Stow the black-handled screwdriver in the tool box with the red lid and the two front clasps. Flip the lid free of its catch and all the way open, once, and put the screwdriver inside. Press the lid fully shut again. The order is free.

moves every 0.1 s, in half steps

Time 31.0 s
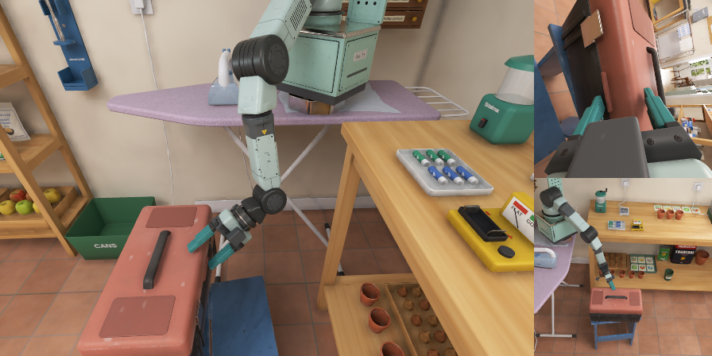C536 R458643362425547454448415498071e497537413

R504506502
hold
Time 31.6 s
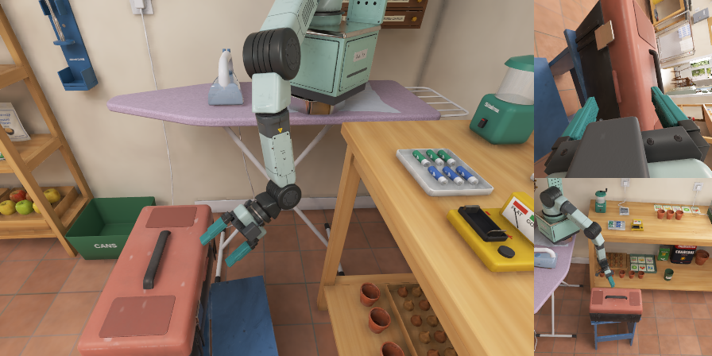C536 R470640365425548454447415497094e504533407

R568452550e540440455
R568450554
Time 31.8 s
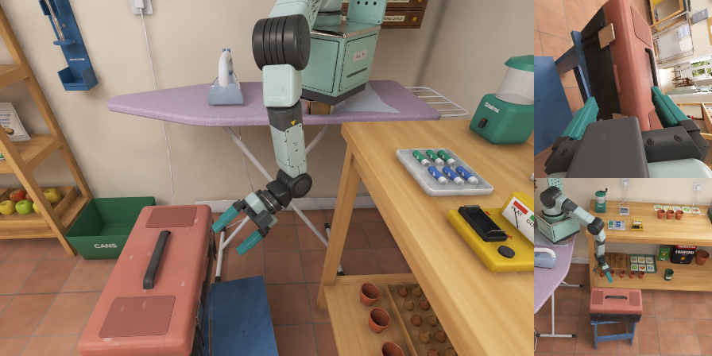C536 R477634370426548453447415497094e509527402

R550460543
R526480522
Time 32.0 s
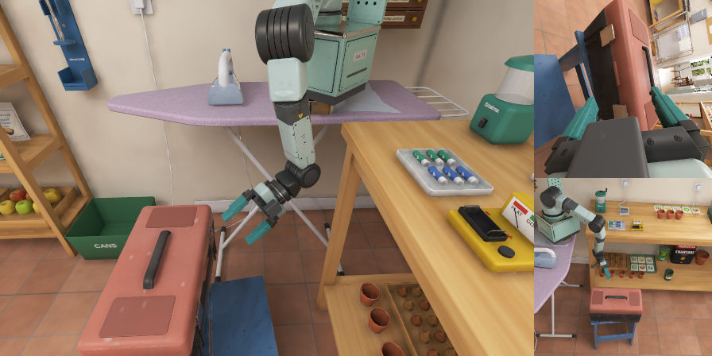C536 R481631374426548453447415497094e510523400

R507494507
hold
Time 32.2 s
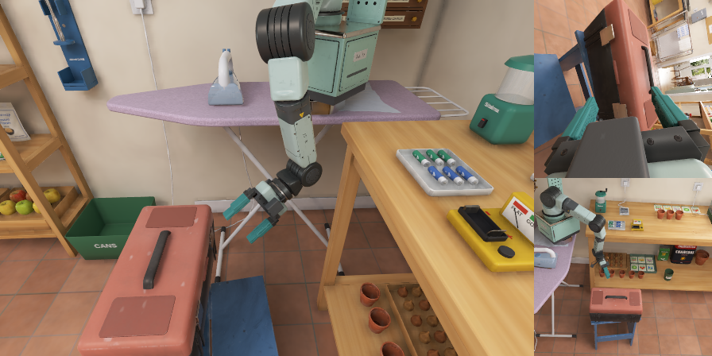C536 R482630375425548454447415497094e510522400

hold
hold
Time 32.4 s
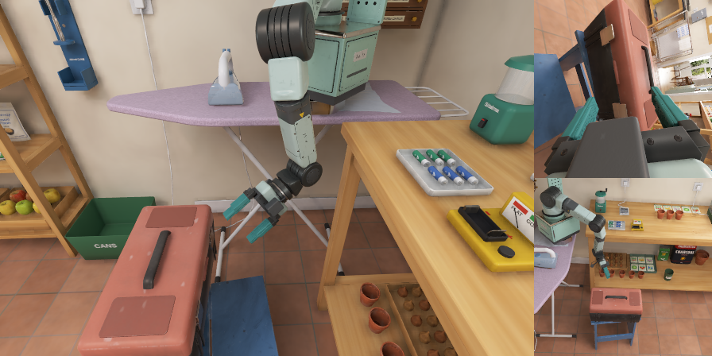C536 R482630375425548454447415497094e510522400

hold
hold
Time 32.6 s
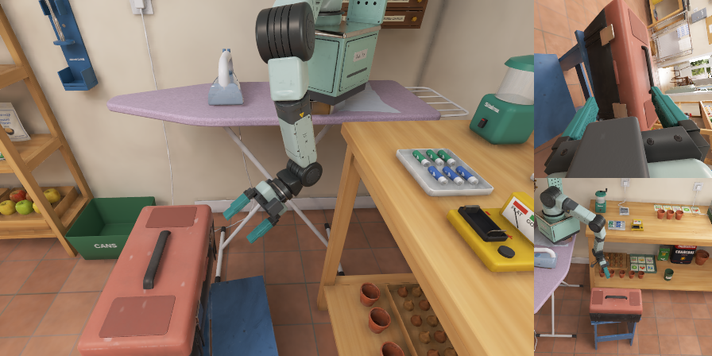C536 R482630375425548454447415497094e510522400

hold
hold
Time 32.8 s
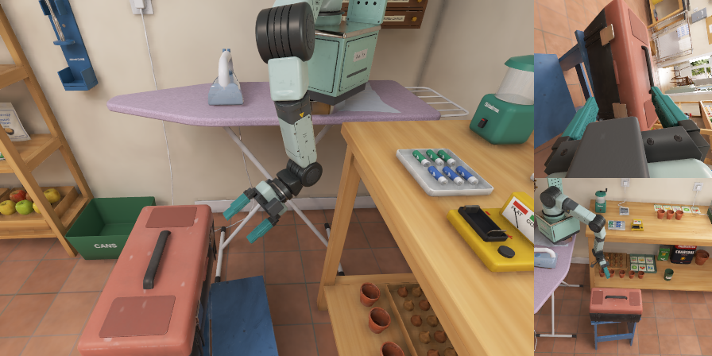C536 R482630375425548454447415497094e510522400

hold
hold
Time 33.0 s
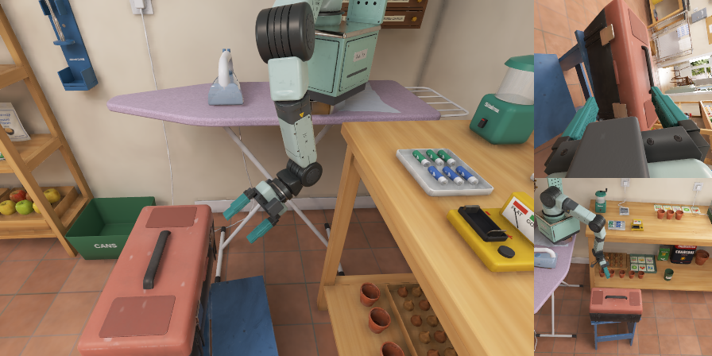C536 R482630375425548454447415497094e510522400

hold
hold
